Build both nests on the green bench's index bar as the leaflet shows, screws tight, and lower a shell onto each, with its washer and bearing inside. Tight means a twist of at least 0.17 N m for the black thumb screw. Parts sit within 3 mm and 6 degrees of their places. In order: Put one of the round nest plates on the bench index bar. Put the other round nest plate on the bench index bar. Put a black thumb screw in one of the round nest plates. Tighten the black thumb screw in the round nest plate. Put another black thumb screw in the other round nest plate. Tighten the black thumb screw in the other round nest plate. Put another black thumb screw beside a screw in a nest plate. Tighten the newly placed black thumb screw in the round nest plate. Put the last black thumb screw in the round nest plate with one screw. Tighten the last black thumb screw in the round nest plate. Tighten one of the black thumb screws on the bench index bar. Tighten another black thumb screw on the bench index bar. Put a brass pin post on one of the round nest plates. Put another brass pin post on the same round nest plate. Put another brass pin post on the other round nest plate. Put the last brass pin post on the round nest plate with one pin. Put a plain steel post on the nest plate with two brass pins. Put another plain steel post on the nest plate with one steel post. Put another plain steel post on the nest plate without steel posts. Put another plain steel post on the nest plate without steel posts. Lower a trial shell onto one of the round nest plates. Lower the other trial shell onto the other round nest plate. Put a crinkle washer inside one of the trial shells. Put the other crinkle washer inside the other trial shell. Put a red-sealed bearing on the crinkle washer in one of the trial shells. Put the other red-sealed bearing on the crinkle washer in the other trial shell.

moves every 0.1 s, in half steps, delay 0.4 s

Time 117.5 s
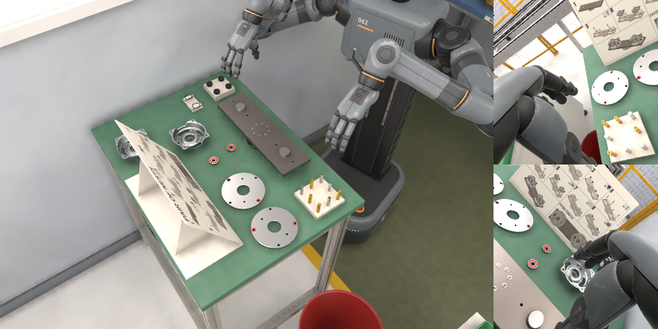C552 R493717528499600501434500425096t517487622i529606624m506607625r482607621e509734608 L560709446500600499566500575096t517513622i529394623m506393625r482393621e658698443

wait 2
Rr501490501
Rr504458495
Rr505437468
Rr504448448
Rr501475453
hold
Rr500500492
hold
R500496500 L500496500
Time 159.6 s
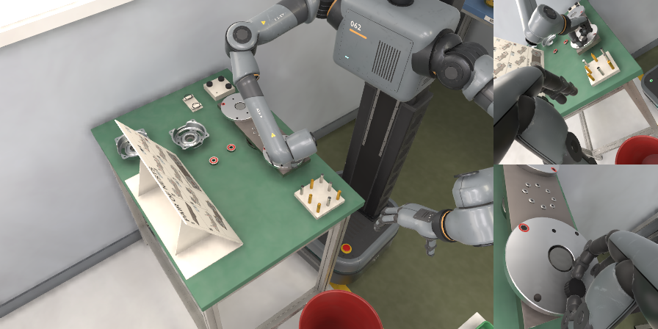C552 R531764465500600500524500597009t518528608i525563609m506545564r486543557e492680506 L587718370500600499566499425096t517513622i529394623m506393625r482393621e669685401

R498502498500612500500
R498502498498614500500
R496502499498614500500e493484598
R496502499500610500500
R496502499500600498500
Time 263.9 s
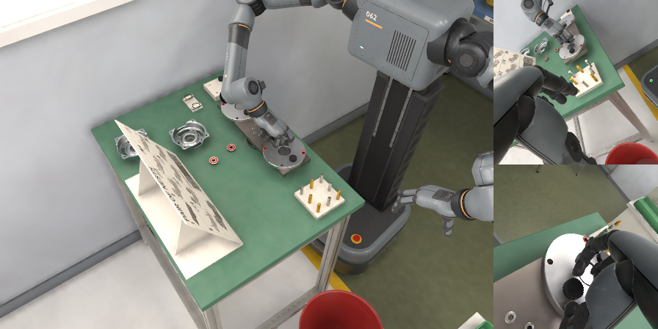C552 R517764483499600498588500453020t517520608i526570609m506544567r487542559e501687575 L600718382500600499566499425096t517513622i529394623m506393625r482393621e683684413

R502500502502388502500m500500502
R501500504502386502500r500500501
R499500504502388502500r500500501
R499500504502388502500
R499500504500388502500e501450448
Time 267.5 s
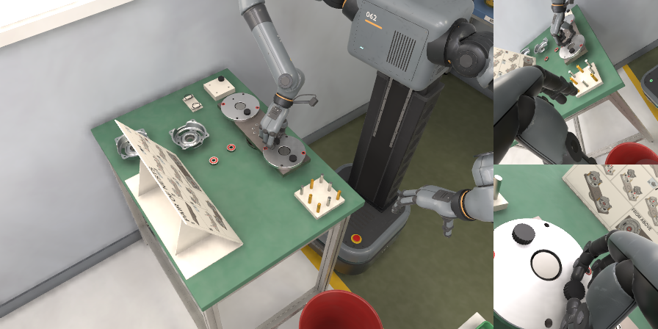C552 R517764484500600499430499428011t517525607i525561609m506544574r487540566e496654553 L600718381500600499566499425096t517513622i529394623m506393625r482393621e683684413

R504500499500612500500m500500497r500500497
R504500499500610500500
R504500499500612500500m500500497r500501498e511546477
R503500496500612498500e508526483
R503500496500612498500m500500497r500501498
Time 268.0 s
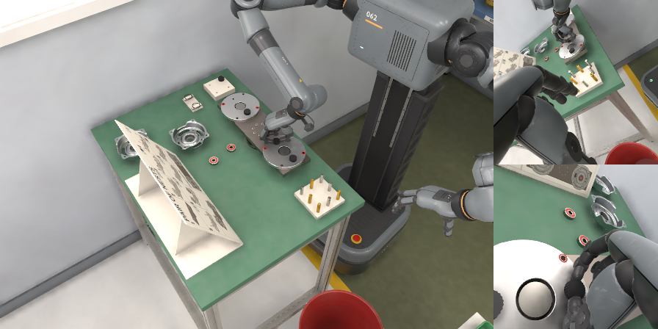C552 R517764485501600500402501522009t515527608i525562609m506544569r487540561e496669537 L600718381500600499566499425096t517513622i529394623m506393625r482393621e683684413

R503500494498610500500
R501500494498612500500
R501500494498610500500t504512494i499485491m500501499r500502499
R499500494500612500500
R499500494498612500500
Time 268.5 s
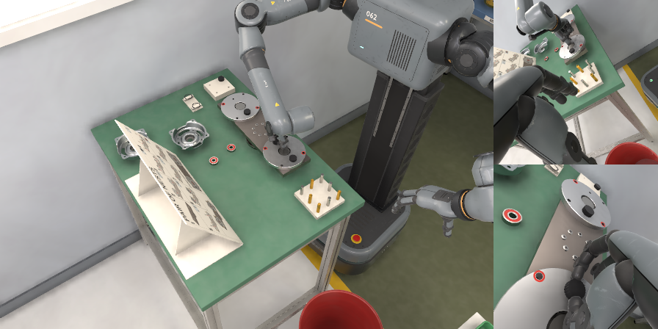C552 R518765485501600500470500595009t515528608i525562609m506544565r487541558e499680532 L600718381500600499566499425096t517513622i529394623m506393625r482393621e683684413

R497500495498612500500
R497500495498612500500
R495500495498612500500
R494500497498610500500
R494500497498610500500
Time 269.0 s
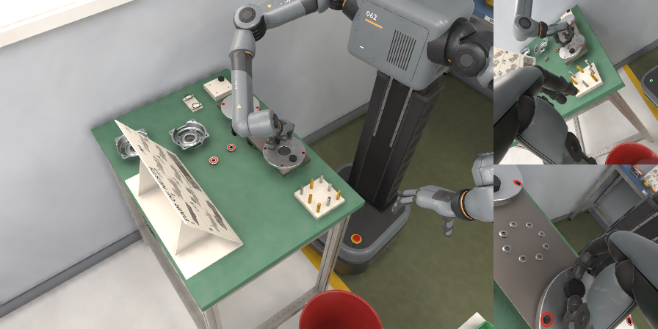C552 R519765484500600500568500574009t517528608i525562609m506545563r486543556e498688542 L600718381500600499566499425096t517513622i529394623m506393625r482393621e683684413

R494500499500612502500
R494500499500610502500
R494498499498598502500
R496498499498580500500
R498498502498546500500
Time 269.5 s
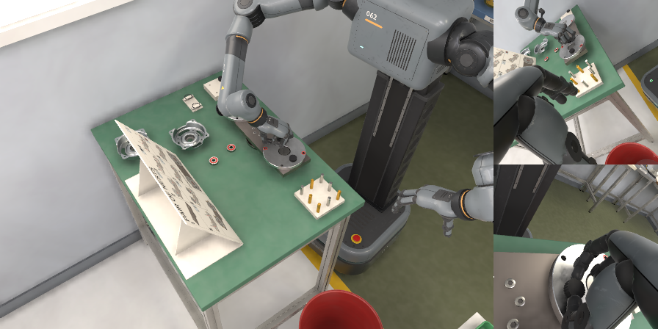C552 R518765483500600499598500479010t517528608i525562609m506545563r486543556e499690566 L600718382500600499566499425096t517513622i529394623m506393625r482393621e683684413

Rt506510495i499487492
Rt506507497i499488494
Rt506509496i499487493
Rt506511495i499486492
Rt506512494i499485491
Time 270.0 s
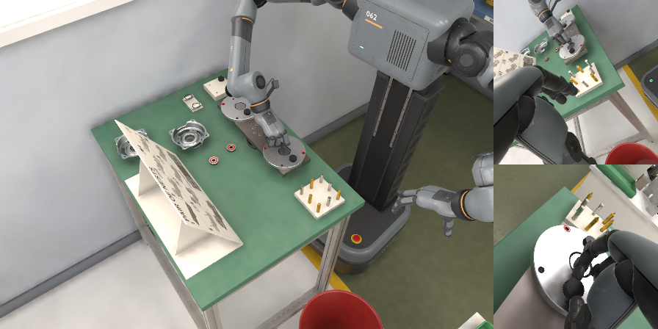C552 R517765483500600499554500416009t514528607i525562609m506545563r486543556e502684582 L600718381500600499566499425096t517513622i529394623m506393625r482393621e683684413

R502498502500502500500
hold
hold
Rt503506498i499492496
Rt499500500i500499500
Rt500499500i500501500
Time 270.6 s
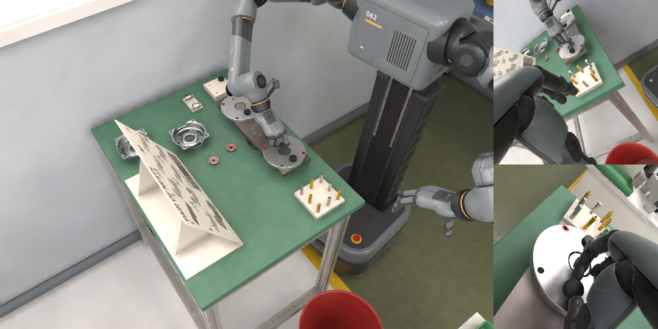C552 R517765483500600499553499415009t515528607i525562609m506545563r486543556e502683582 L600718381500600499566499425096t517513622i529394623m506393625r482393621e683684413

Rt500498500i500502500
Rt501497500i500502500
Rt501497500i500503500
Rt502494500i501507500m500499504r500498504
Rt502497500m500498507r500499505
Ri500504499m500499508r500499505
Rt501500500m500500506r500499506
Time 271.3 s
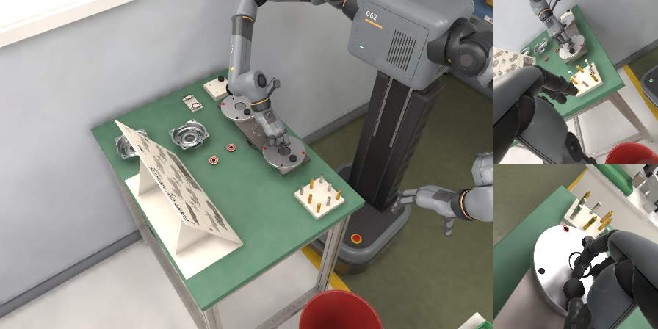C552 R517764483499600499553499415013t514526608i526565610m506545563r486543556e502683582 L600718381500600499566499425096t517513622i529394623m506393625r482393621e683684413

Rt501500500m500501505
Rr500499504
Rm500500502
hold
R500494500r500500501
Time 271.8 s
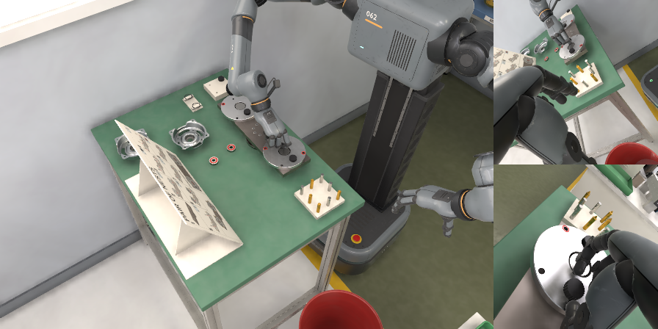C552 R517764483499600499553499415019t516522608i526571609m506544572r487541563e502683582 L600718381500600499566499425096t517513622i529394623m506393625r482393621e683684413

R500482500
R492468517500490500500
R478458543500470502500
R464464570500450502500
R456482589500436500500
R452500598500426498500
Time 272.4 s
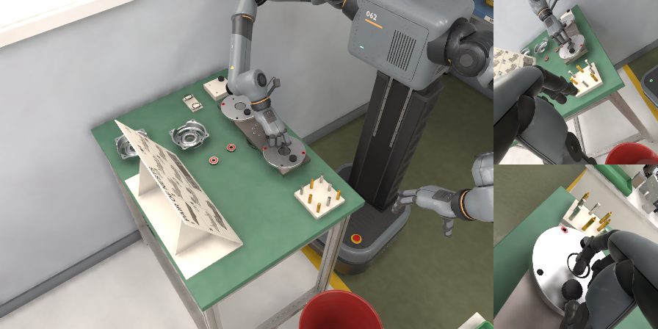C552 R517763483499600499553499415019t517522608i526571609m506544575r487541567e502682583 L600718381500600499566499425096t517513622i529394623m506393625r482393621e683684413

R450508600502418498500
R450510598502412500500
R451508594502408500500
R453508592502406500500
R455508591502408500500
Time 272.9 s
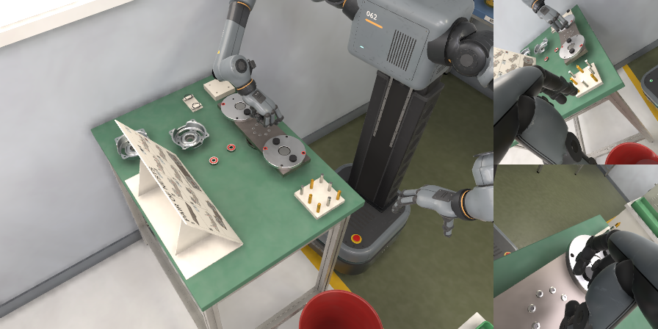C552 R508756502499600498586500449019t517522608i526571609m506544575r487541567e505677590 L600718382500600499566499425096t517513622i529394623m506393625r482393621e683684413

R455510591502408502500
R456508589502406502500
R455508591504408503500
R455508593504408503500
R453508594502408502500
